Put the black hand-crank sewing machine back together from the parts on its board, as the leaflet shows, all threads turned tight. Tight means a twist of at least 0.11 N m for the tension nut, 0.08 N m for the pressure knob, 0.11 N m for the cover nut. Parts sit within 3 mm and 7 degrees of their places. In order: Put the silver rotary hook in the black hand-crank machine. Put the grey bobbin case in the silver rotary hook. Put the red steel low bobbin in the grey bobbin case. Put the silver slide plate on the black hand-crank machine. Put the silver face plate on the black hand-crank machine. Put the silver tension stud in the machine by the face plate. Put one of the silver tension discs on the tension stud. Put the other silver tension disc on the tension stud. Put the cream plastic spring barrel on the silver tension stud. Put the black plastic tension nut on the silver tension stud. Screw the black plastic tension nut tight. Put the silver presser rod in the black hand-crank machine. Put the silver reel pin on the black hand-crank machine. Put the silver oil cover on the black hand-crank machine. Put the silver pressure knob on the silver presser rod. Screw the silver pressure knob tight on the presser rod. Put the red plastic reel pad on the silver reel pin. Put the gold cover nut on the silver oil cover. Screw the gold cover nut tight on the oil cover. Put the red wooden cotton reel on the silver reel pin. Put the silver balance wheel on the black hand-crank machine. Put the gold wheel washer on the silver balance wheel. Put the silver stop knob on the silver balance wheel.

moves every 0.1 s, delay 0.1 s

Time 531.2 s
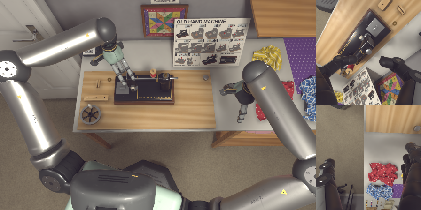C570 R576706327500600499486501599126t500424645i523575646m500574647r477574647e587625251 L448707370499600500439500579038t500529629i523398629m500473631r477398629e396626320

B500500562
B500501569
B501501573
B501501578
B500501580
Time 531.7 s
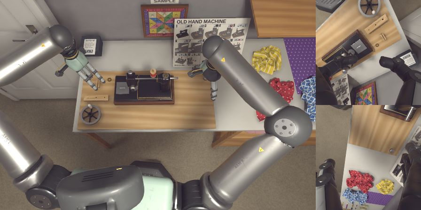C570 R545706350500600499462501592126t500424645i523575646m500574647r477574647e576625278 L411707361500600500421500561038t500529629i523398629m500473631r477398629e374626301

B500501580
B501501580
B501501577
B500501572
B500500568
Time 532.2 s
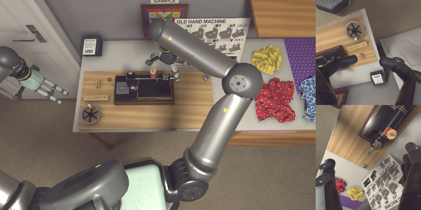C570 R503706368501600499437501577126t500424645i523575646m500574647r477574647e553624308 L372707339500600500407500536038t500529629i523398629m500473631r477398629e354626270

B501500561
B501500553
B500501543
B500501536
B500500525
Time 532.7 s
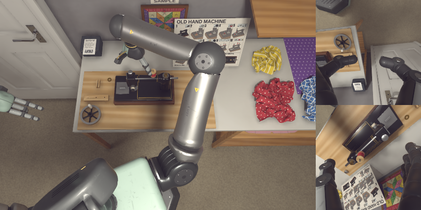C570 R471706372501600499422501562126t500424645i523575646m500574647r477574647e529625326 L348707316500600500401500515038t500529629i523398629m500473631r477398629e345626241

B500500513
hold
hold
hold
hold
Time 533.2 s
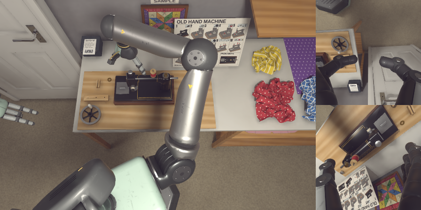C570 R467706372501600499420501560126t500424645i523575646m500574647r477574647e527625327 L346707313500600500401500513038t500529629i523398629m500473631r477398629e345626239

hold
R492508495500497500500
R484518492500494500500
R475529488500490500500
R469535485501488500500
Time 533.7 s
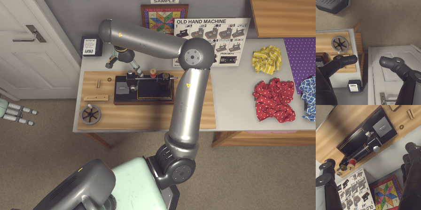C570 R463711370501600499417501555126t500424645i523575646m500574647r477574647e525626329 L346707313500600500401500513038t500529629i523398629m500473631r477398629e345626239

R465539482501487501500
R463540480501486501500e470514512
R461541480500487501500e464515511
R461541481500489501500
R462541482500491501500
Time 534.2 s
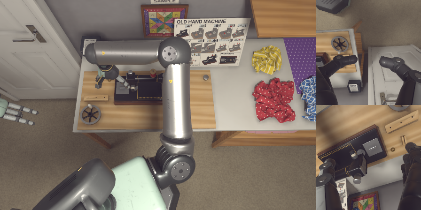C570 R442733361501600500406501533126t500424645i523575646m500574647r477574647e511633335 L346707313500600500401500513038t500529629i523398629m500473631r477398629e345626239

R462541481500492500500
R462540481500493501500
R462540481499494501500e457525501
R462539481499494501500
R461539481500495501500
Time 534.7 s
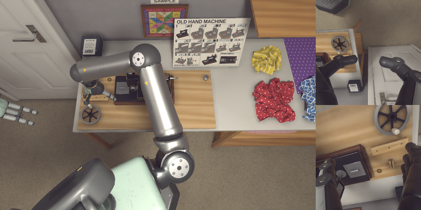C570 R421755351501600499402501520126t500424645i523575646m500574647r477574647e489646339 L346707313500600500401500513038t500529629i523398629m500473631r477397629e345626239

R461540481501495501500
R464538482501494501500
R470536485501492501500
R480531490501492501500
R491525495e486526496
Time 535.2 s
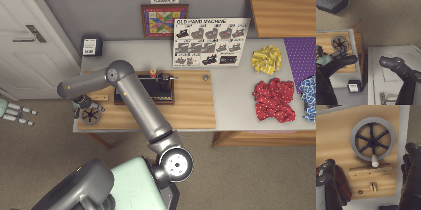C570 R402776343501600499400501508126t500424645i523575646m500574647r477574647e467662335 L346707313500600500401500513038t500529629i523398629m500473631r477398629e345626239

R499519498
R502510500
hold
hold
hold
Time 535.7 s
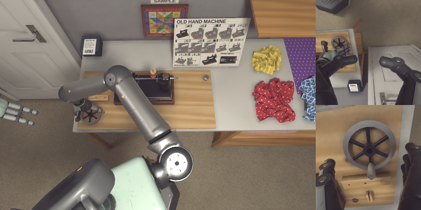C570 R400784342500600500400500506126t500424645i523575646m500574647r477574647e464670334 L346707313500600500401500513038t500529629i523398629m500473631r477398629e345626239

R501499499
hold
R502501499500499500500
R501504498
R500505497
R500504497
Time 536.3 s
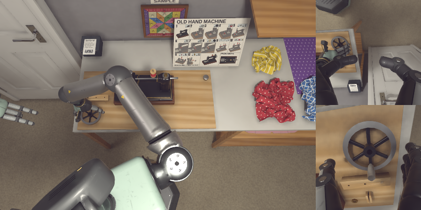C570 R400784342500600500400500505126t500424645i523575646m500574647r477574647e463671334 L346707313500600500401500513038t500529629i523398629m500473631r477398629e345626239

R501504497500499500500
R501505497
R501505498
R501504499e499509500
R501504499e499511500
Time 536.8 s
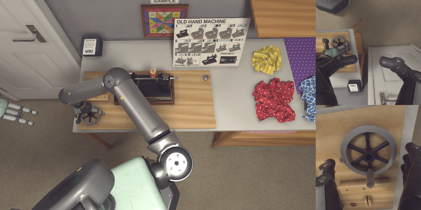C570 R400787340500600500400500504126t500424645i523575646m500574647r477574647e462673333 L346707313500600500401500513038t500529629i523398629m500473631r477398629e345626239

R501504499e499510500
R501505499e498508499
R502506499e498507499
R501504500e498506499
R501504500
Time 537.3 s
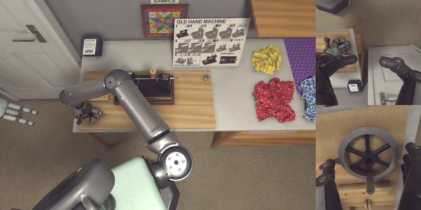C570 R399790340500600500400500504126t500424645i523575646m500574647r477574647e462677334 L346707313500600500401500513038t500529629i523398629m500473631r477398629e345627239

R502504499
R502504499
R502503499
R501502500
R501502500
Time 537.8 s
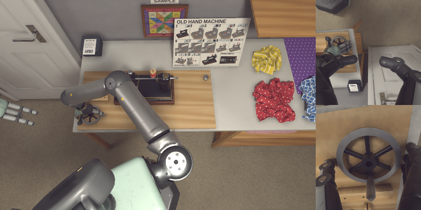C570 R400793340500600500400500504126t500424645i523575646m500574647r477574647e462679334 L346707313500600500401500513038t500529629i523398629m500473631r477398629e345627239

R501502499
R501502499
R501499499
Rm500499500
hold
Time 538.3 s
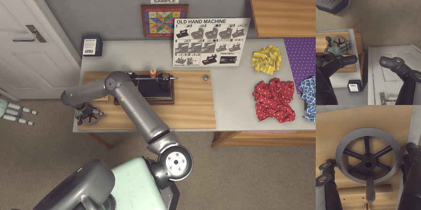C570 R399793340500600500400500504126t500424645i523575646m500574647r477574647e462679333 L346707313500600500401500513038t500529629i523398629m500473631r477398629e345627239

hold
R502499500t500501500
hold
Rt500504500i500496500m500497500r500496500
Rt500505500i500494500m500495500r500495500
Rt500505500m500495500r500495500
Rt500504500i500495500m500495500r500495500
Rt500504500i500495500m500495500r500495500
Rt500504500i500495500m500495500r500495500
Rt500504500i500495500m500500501r500495500
Rt500500501i500495500m500501500r500495500
Rt500499500i500495500r500494500
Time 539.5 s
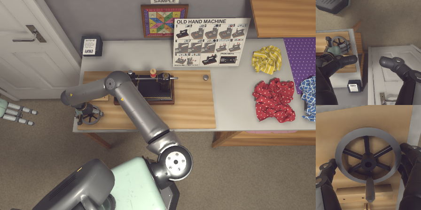C570 R399793340500600500400500504118t500431645i523564646m500567646r477565646e462679334 L346707313500600500401500513038t500529629i523398629m500473631r477398629e345627239

Ri500494500r500494500
R502500500i500499500r500494500
Rt500506501i500497501m500497501r500497501
Rt500517503i500492502m500492502r500493502
Rt500527503i500486502m500486503r500486502
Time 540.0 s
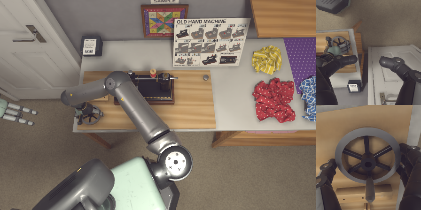C570 R399793340500600500400500504119t500431645i523561646m500568646r477561646e462679334 L346707313500600500401500513038t500529629i523398629m500473631r477398629e345627239

Rt500528503i500483502m500484503r500483502
Rt500528502i500482501m500483502r500482501
Ri500481501
hold
Ri500483502
R502500500500500499500
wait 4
R502494499
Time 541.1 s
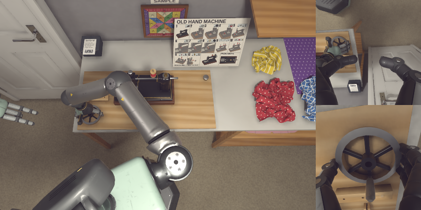C570 R399793340500600500400500504114t500434645i523560646m500566646r477560646e462679334 L346707313500600500401500513038t500529629i523398629m500473631r477398629e345627239

R502489499
R500483500
R501480499
R501475498
R502473499500500501500
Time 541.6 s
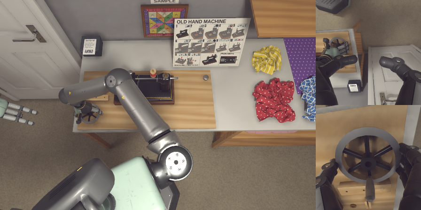C570 R400787340501600500400501504114t500434645i523560647m500565646r477559646e463676334 L346707313500600500401500513038t500529629i523398629m500473631r477398629e345627239

R509468503499502503500
R518463507497505506500e535477517
R528457512495509510500e557475524
R536456515493511513500e571480524
R540455518492512515500e581487520
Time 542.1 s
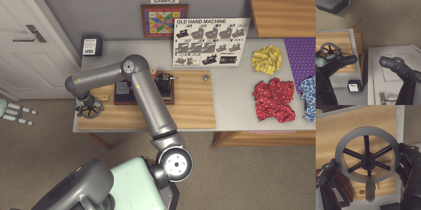C570 R408769344489599495401490513114t500434645i523560647m500565646r477559646e480664341 L346707313500600500401500513038t500529629i523398629m500473631r477398629e345626239

R541454519491512515500e585493513
R540455519489511516500e583497504
R539456520488510516500
R539456521488510516500
R538457521488509515500
